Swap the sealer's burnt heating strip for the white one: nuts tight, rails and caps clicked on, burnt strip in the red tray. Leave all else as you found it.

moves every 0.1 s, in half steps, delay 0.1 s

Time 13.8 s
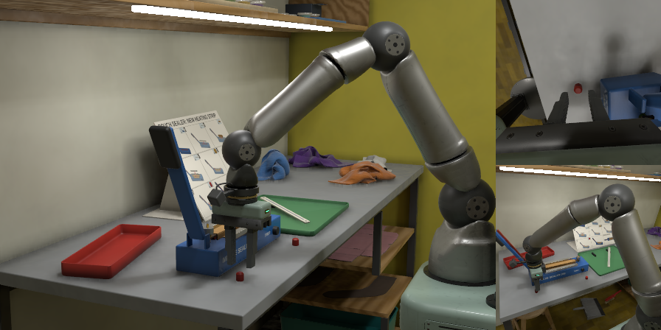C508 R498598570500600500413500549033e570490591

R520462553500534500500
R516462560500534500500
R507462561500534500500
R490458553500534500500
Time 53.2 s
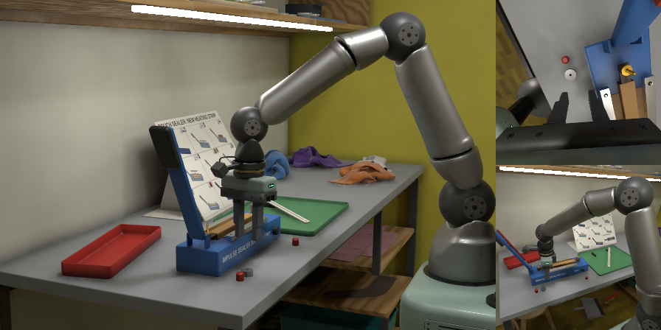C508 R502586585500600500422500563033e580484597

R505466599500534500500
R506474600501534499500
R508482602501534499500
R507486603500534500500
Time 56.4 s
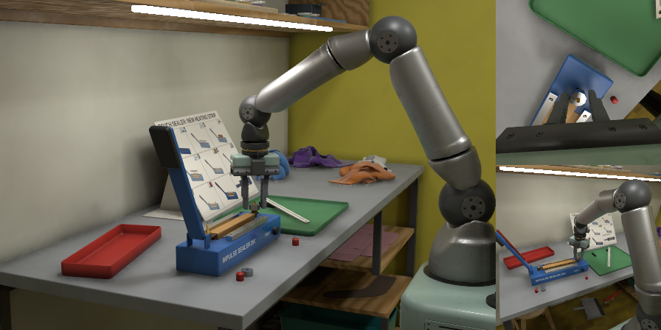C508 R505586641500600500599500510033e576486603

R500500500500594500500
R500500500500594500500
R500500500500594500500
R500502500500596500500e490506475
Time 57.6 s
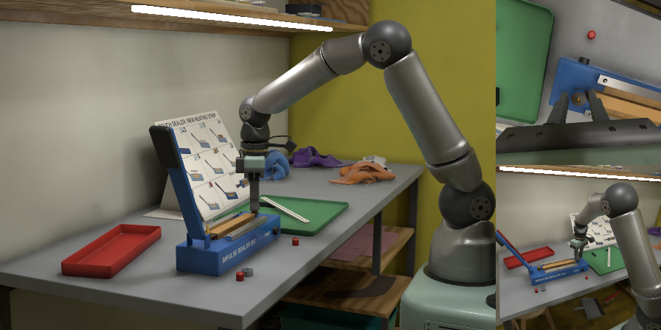C508 R505586641500600500496500400033e572489593

R500500500
hold
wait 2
R500500500500456500500
R500500500500414500500
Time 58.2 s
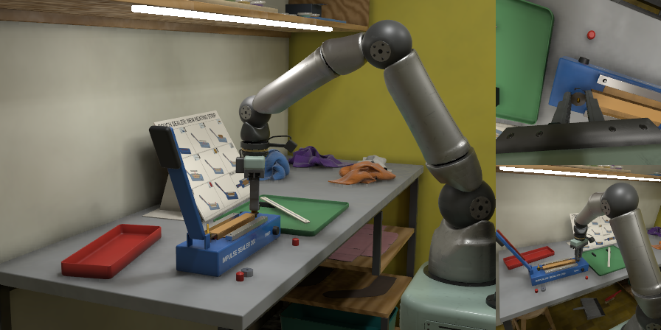C508 R505586641500600500496500400023e572489593

R500500500500400500500
R500500500501400501500
R500500500501400501500
R500500500500400500500
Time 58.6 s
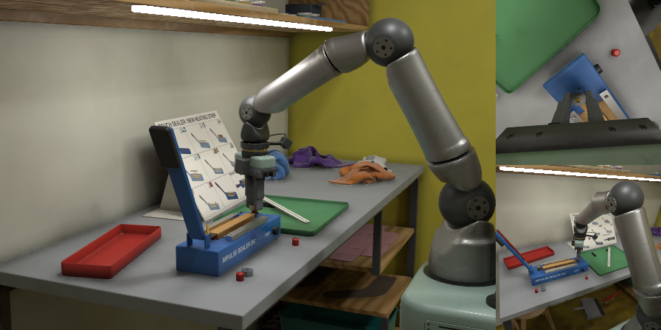C508 R505586641500600500563500422023e574487598

R500500500500400500500
R500500500500400500500
R500500500500400500500
R500500500500400500500
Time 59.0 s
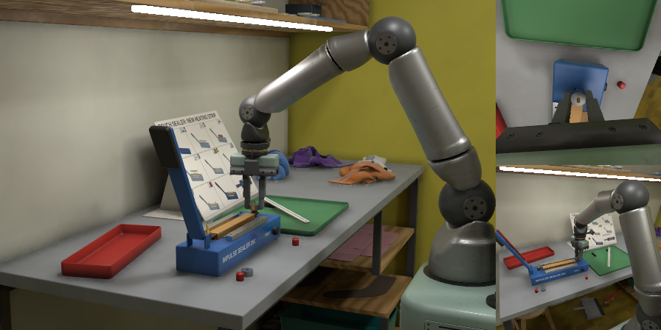C508 R505586641500600500599500488023e576486602

R500500500500398500500
R500498500500398500500
R500498500500400500500
R500498500500400500500
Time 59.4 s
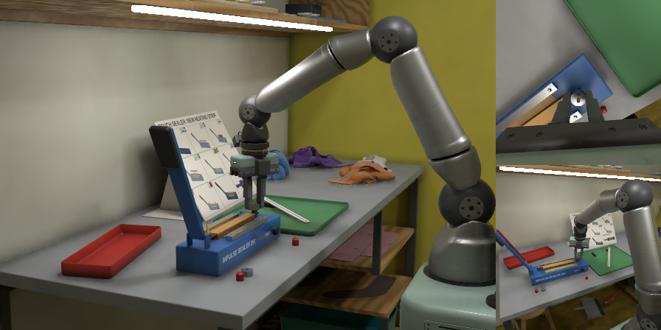C508 R505586641500600500579500562023e578486606

R500498500500400500500
R500498500500400500500
R500498500500400500500
R500498500500400500500
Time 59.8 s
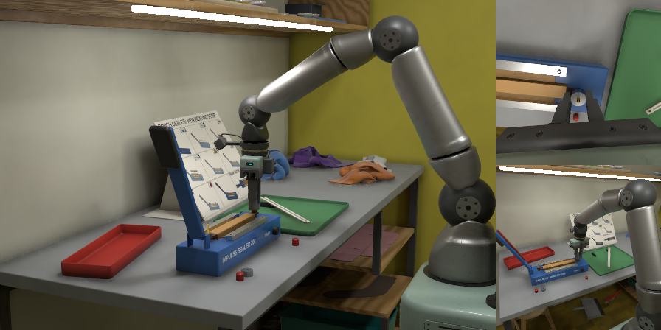C508 R505586641500600500513500599023e579486609

R500498500500400500500
R500498500500400500500
R500498500500400500500
R500498500500400500500
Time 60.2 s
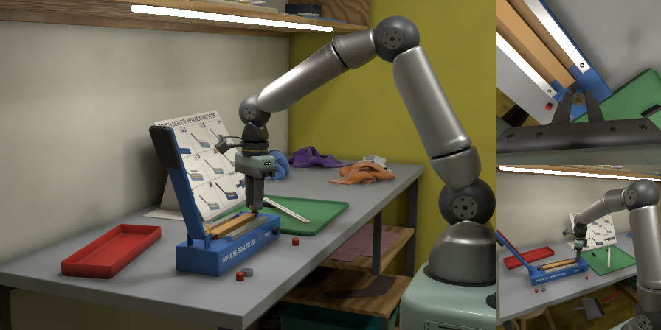C508 R505586641500600500440500580023e580486612

R500498500500400500500
R500498500500398500500e503500506
R500498500500398500500
R500498500500400500500
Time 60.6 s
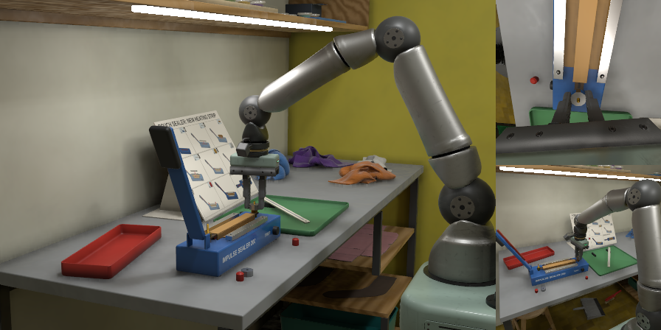C508 R505586641500600500401500514023e581486615

R500498500500400500500
R500498500500408500510
R500498500500444500500
R500500500500480500500
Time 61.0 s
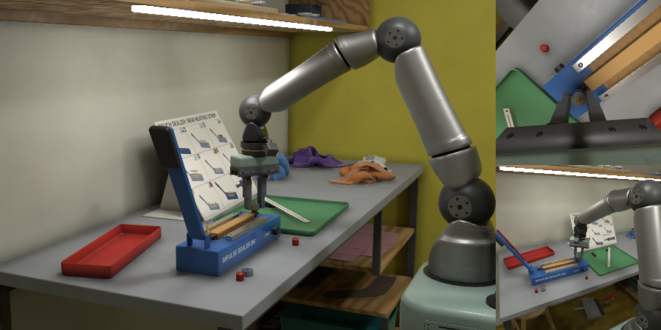C508 R505586641500600500418500443033e583486618

hold
R500502500500508500500
R500500500500546500500
R500500500500586500500
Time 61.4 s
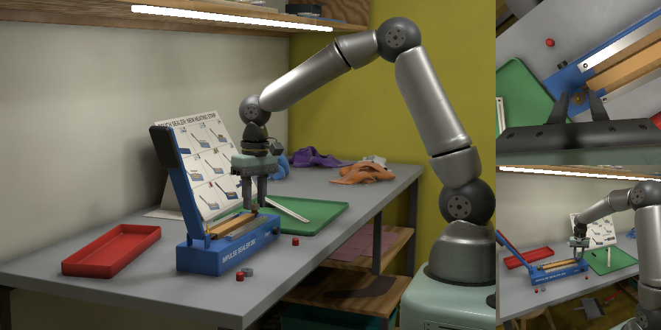C508 R505586641500600500422500438033e583486618

R500500500500602500500
R500500500500604500500
R500500500500604500500
R500500500500604500500
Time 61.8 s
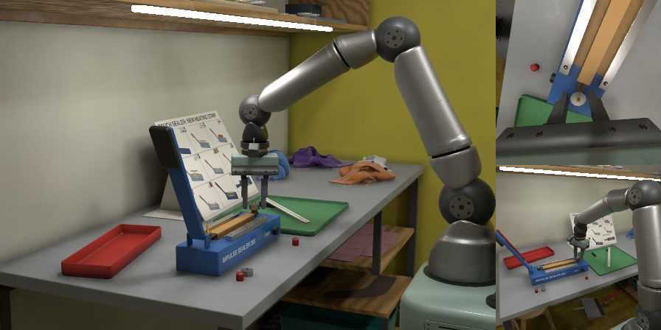C508 R505586641500600500400500505033e582486615

R500500500500604500500
R500500500500604500500
R500500500500602500500
R500500500500604500500
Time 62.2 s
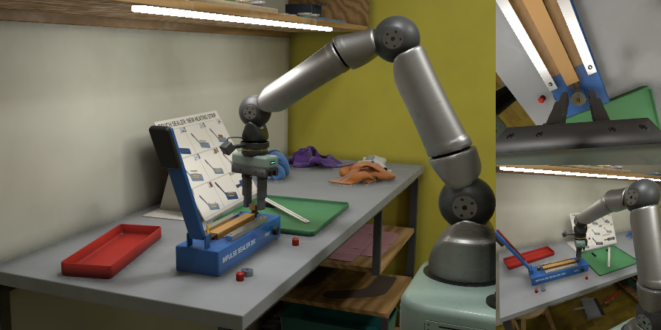C508 R505586641500600500435500576033e580486612

R500500500500604500500
R500500500500604500500
R500500500500604500500
R500500500500604500500
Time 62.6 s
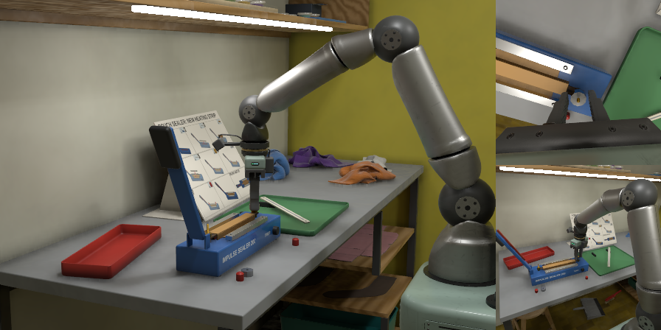C508 R505586641500600500509500600033e579486609

R500500500499604501500
R500500500499602501500
R500500500500602500500
R500500500500604500500e489502476
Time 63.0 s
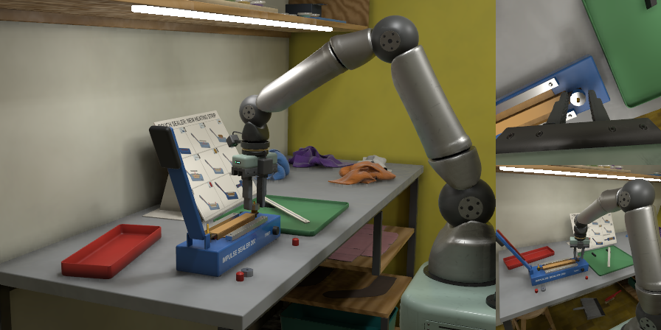C508 R505586641500600500578500563033e578486606

R500500500500604500500
R501500499500604500500
R500500500500604500500
R500500500500604500500
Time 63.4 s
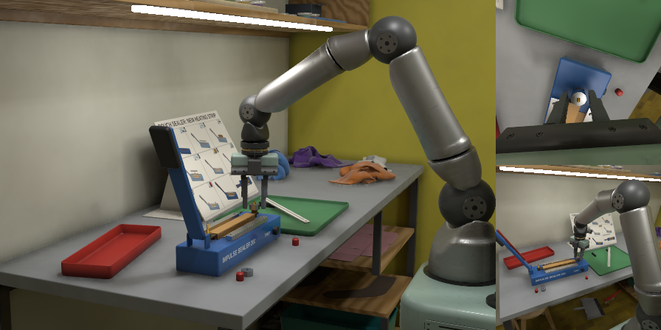C508 R505586641500600500599500487033e576486601

R500500500500604500500
R500500500500604500500
R500502500500604500500
R500502500500604500500
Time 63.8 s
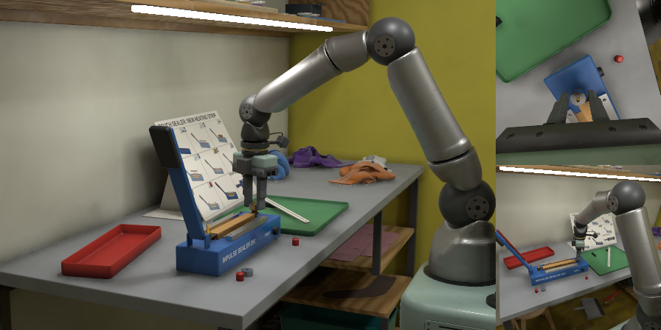C508 R505586641500600500560500420033e574487597

R500500500500604500500
R500500500500596500500
R500500500500560500500
hold
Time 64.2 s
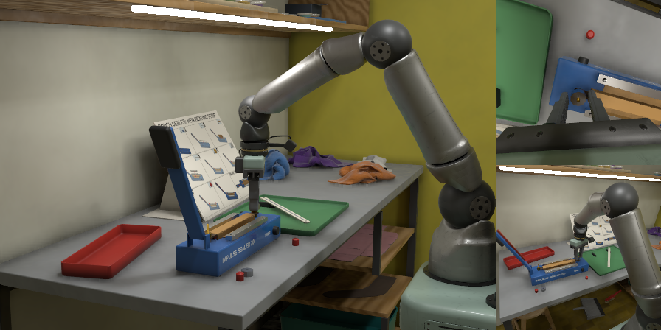C508 R505586641500600500486500401033e571489593

hold
R500500500500500500467
hold
hold
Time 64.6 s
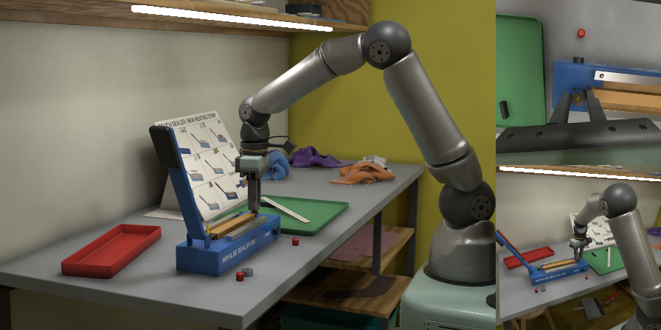C508 R505586641500600500477500403023e571489592

hold
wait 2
R500500500500454500500
R500500500500410500500
R500500500500398500500
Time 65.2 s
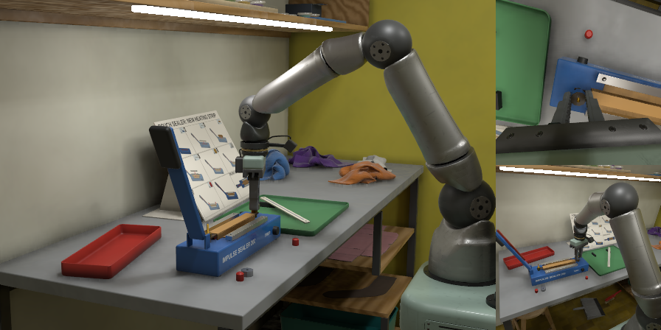C508 R505586641500600500501500400023e572489593

R500500500500396500500
R500500500500396500500
R500500500500396500500
R500500500500396500500
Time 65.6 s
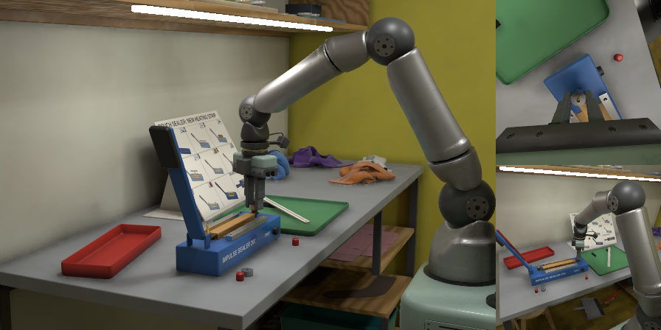C508 R505586641500600500572500431023e574487598

R500500500500396500500
R500500500500396500500
R500500500500396500500
R500500500500396500500
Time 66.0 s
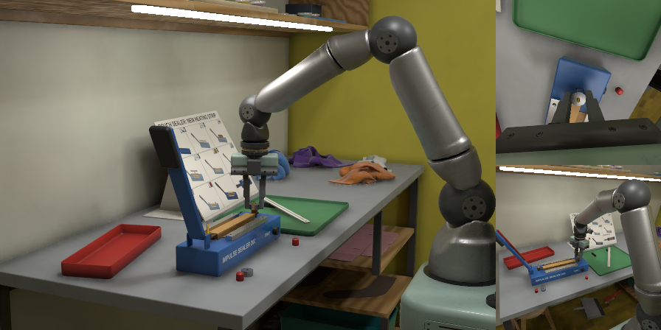C508 R505586641500600500600500504023e576486603

R500500500500396500500
R500500500500396500500
R500498500500398500500
R500498500500396500500
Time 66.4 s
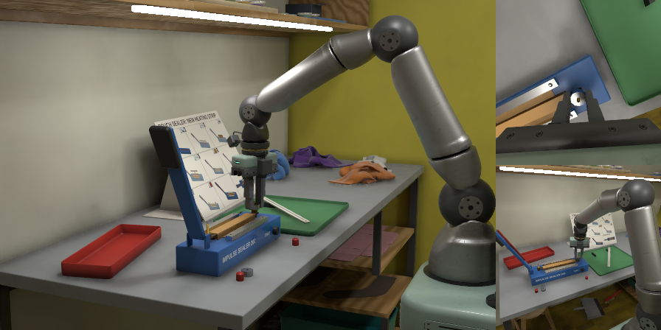C508 R505586641500600500566500575023e578486606

R500498500500396500500
R500498500500396500500
R500498500500396500500
R500498500500396500500
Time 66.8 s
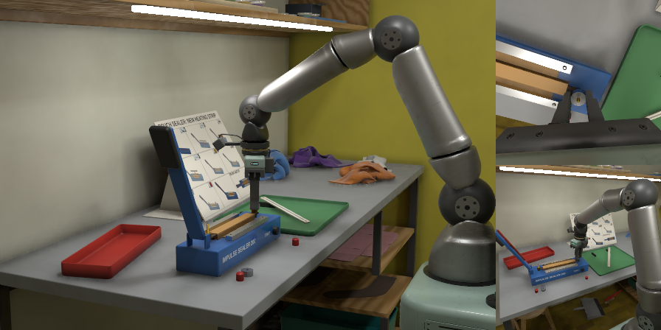C508 R505586641500600500492500600023e579485610

R500498500500396500500
R500498500500396500500e503500506
R500498500500396500500
R500498500500396500500
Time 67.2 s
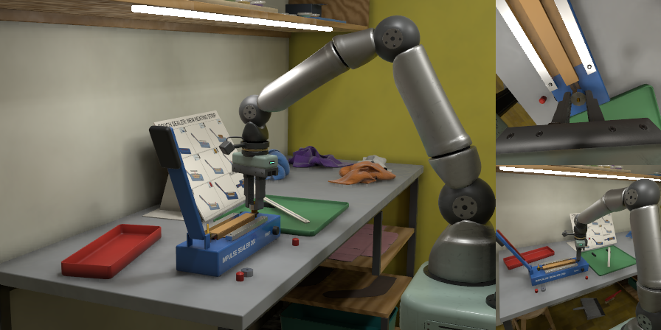C508 R505586641500600500423500563023e580485612

R500498500500396500500
R500498500500398500500
R500498500501398501500
R500498500501396501500
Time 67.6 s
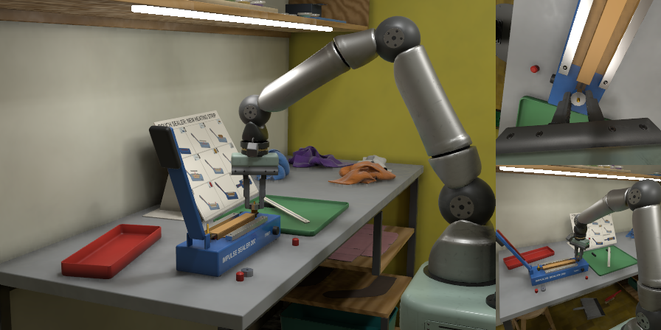C508 R505586641500600500401500489023e582486616

R500498500500404500510
R500498500500440500500
hold
hold
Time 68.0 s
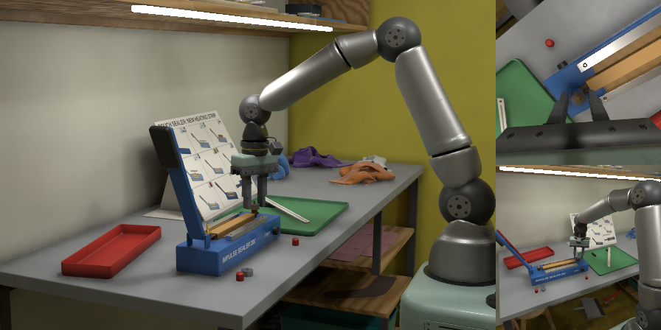C508 R505586641500600500422500437033e583486618

R500502500500508500500
R500502500500546500500
R500500500500586500500
R500500500500602500500
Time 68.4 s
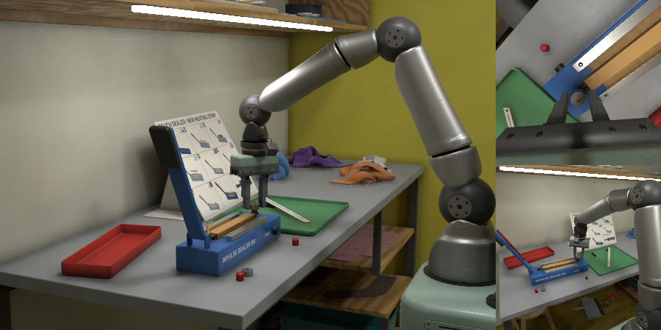C508 R505586641500600500409500458033e582486618

R500500500500606500500
R500500500500606500500
R499498499500606500500
R500500500500606500500
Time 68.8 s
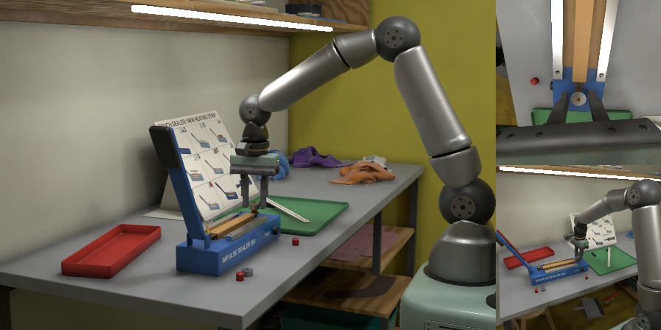C508 R505586641500600500407500537033e581485615

R500500500500606500500
R500500500500606500500
R500500500500606500500
R500500500500606500500
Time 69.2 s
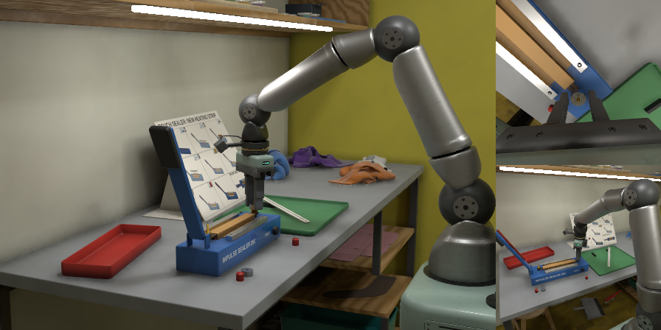C508 R505586641500600500464500593033e580485611

R500500500500604500500
R500500500500604500500
R500500500500606500500
R500500500499606501500
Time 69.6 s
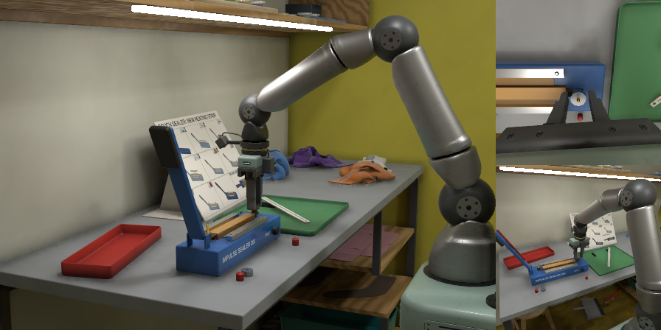C508 R505586641500600500543500590033e579486608

R500500500499606501500
R500500500500606500500e490502478
R500502500500606500500
R501502499500606500500
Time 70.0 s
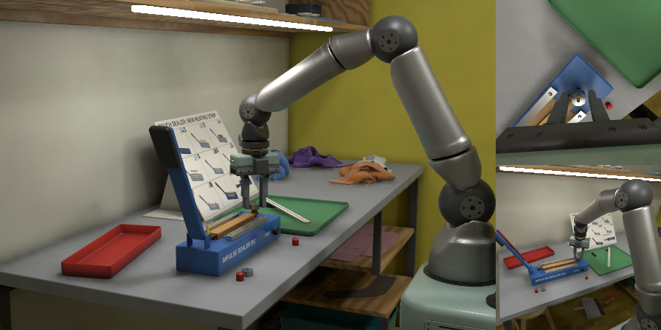C508 R505586641500600500595500530033e577486604

R501500501500598500500
R500500500500560500500
R500500500500520500500
hold
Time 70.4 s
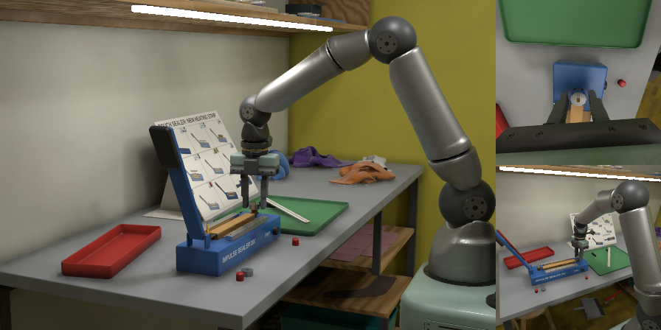C508 R505586641500600500596500473033e576486601

R500500500500500500467
hold
hold
hold
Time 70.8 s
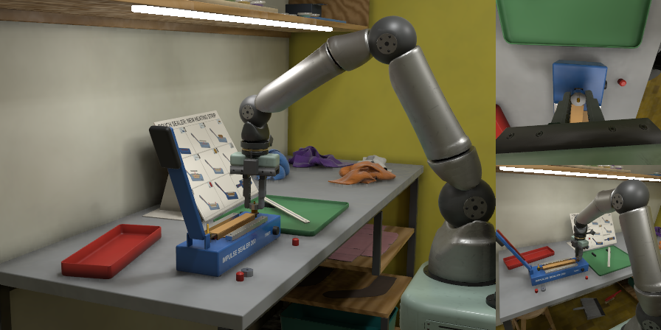C508 R505586641500600500596500472023e576486601

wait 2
R500500500500456500500
R500500500500414500500
R500500500500402500500
R500498500500400500500
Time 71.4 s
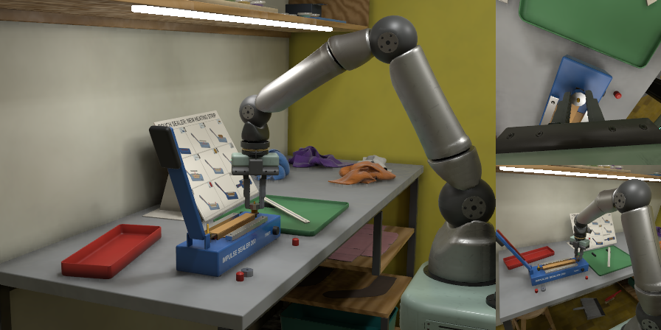C508 R505586641500600500599500514023e577486603

R500498500500400500500
R500498500500400500500
R500498500500400500500
R500498500500400500500
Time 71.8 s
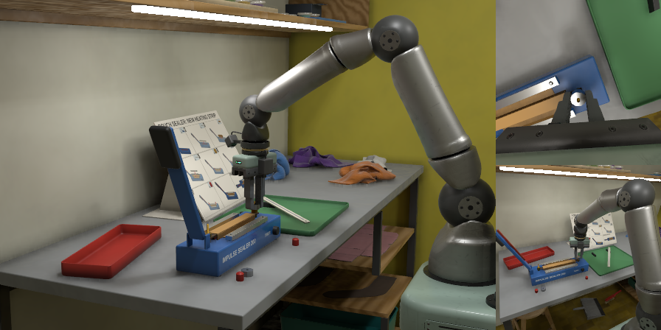C508 R505586641500600500561500580023e578486607

R500498500500402500500
R500498500500402500500
R500498500500400500500
R500498500500400500500
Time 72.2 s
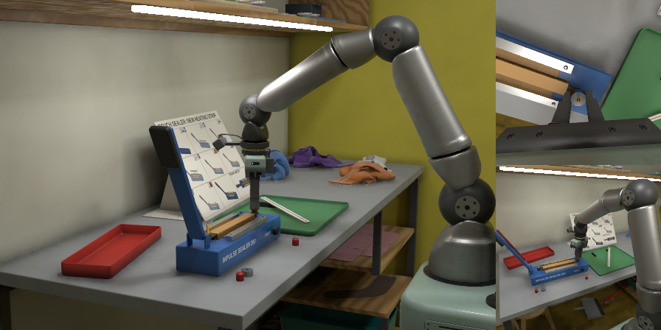C508 R505586641500600499489501599023e579485610

R500498500501400501500
R500498500501400501500
R500498500500402500500
R500498500500400500500
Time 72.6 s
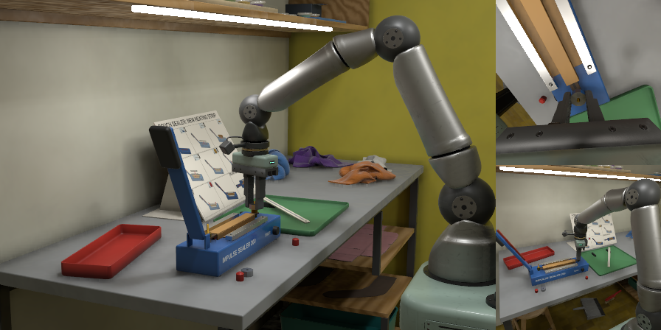C508 R505586641500600499422500563023e581485613

R500498500501400501500
R500498500501402501500
R500498500501400501500
R500498500501400501500e503500506
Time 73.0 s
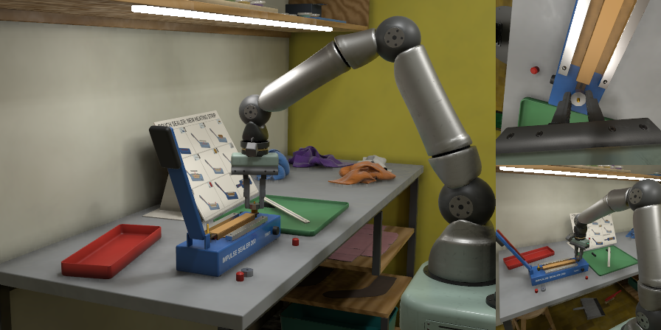C508 R505586641500600500400500492023e582486616

R500498500500400500500
R500498500500408500510
R500498500500444500500
R500500500500480500500
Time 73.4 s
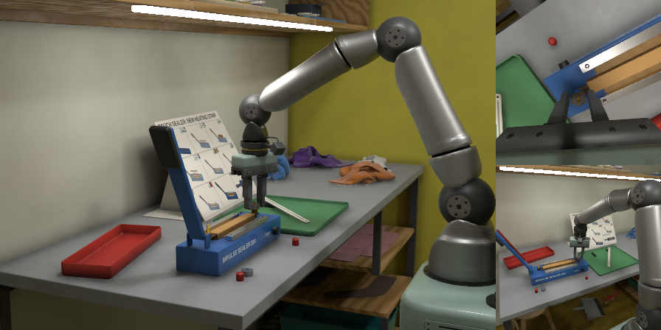C508 R505586641500600500430500429033e583486619

hold
R500500500500508500500
R500500500500546500500
R500500500500586500500
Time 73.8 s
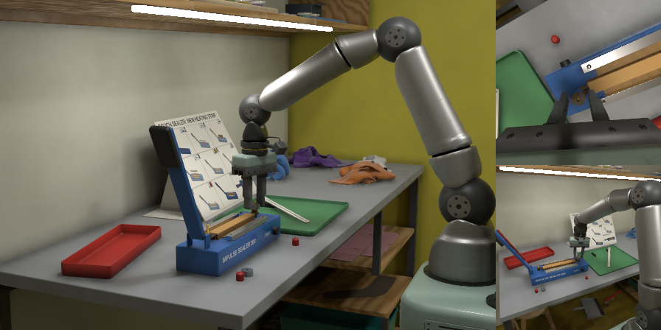C508 R505586641500600500427500431033e583486619

R500500500500602500500
R500500500500602500500
R500500500500602500500
R500500500500604500500
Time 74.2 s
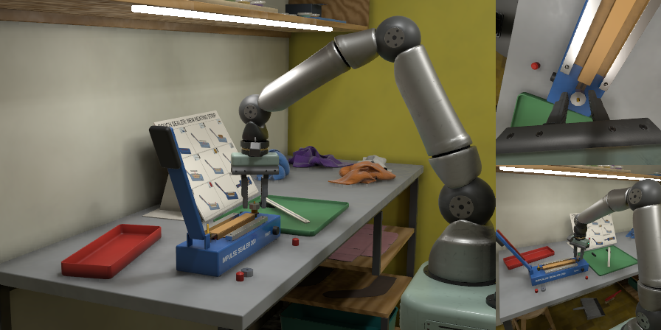C508 R505586641500600500400500501033e582485616

R500500500500604500500
R500500500500604500500
R500500500500604500500
R500500500500602500500
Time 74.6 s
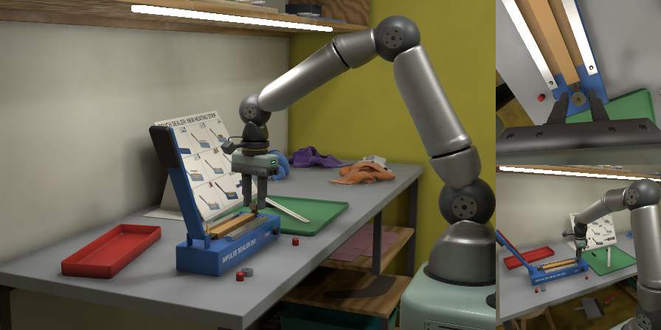C508 R505586641500600500432500573033e581485613

R500500500500602500500
R500500500500604500500
R500500500500604500500
R500500500500604500500
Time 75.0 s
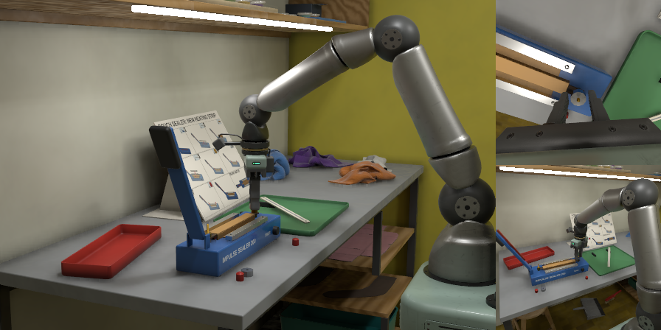C508 R505586641500600500505500600033e580485610

R500500500500604500500
R500500500500604500500
R500500500500602500500
R500500500499602501500e492502479
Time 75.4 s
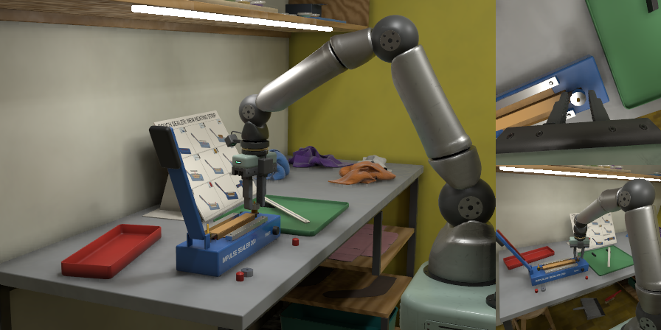C508 R505586641500600500575500566033e578486607

R500500500499604501500
R500500500500604500500
R500500500500604500500
R500500500500602500500
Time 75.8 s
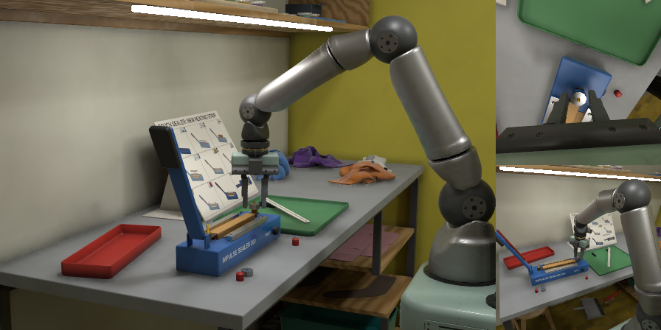C508 R505586641500600500600500492033e576486602

R500500500500602500500
R500500500500604500500
R500500500500604500500
R500502500500602500500
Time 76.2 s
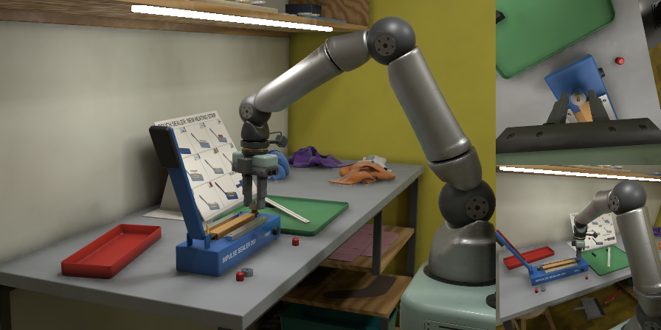C508 R505586641500600500564500423033e575487598

R500502500500602500500
R500500500500596500500
R500500500500560500500
R500500500500520500500
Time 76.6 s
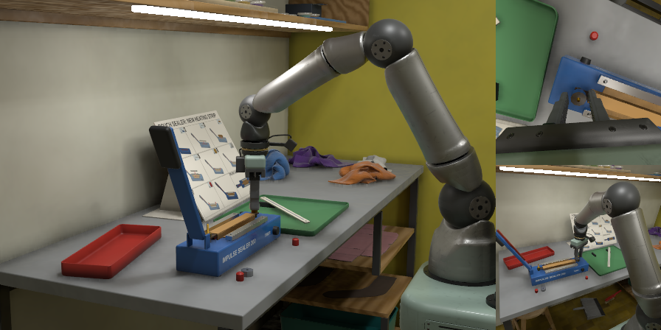C508 R505586641500600500496500400033e572488594

hold
R500500500500500500467
hold
R500500500
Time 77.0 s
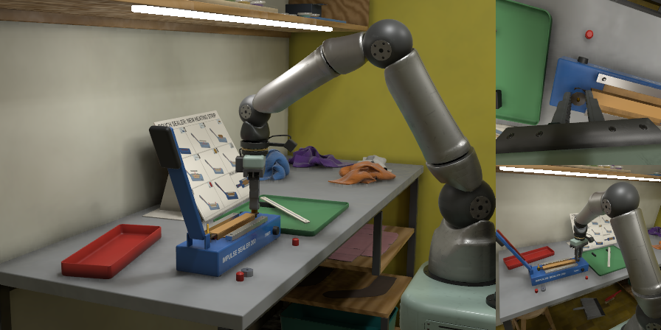C508 R505586641500600500492500400023e572488594

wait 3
R500500500500456500500
R500500500500412500500
R500500500500400500500
R500500500500398500500
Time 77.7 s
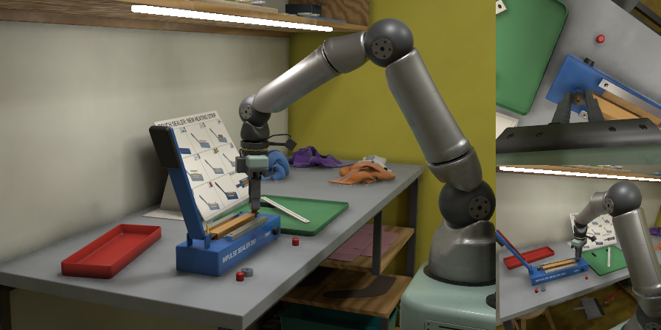C508 R505586641500600500525500403023e573488596

R500500500500398500500
R500500500500400500500
R500500500500400500500
R500500500500398500500
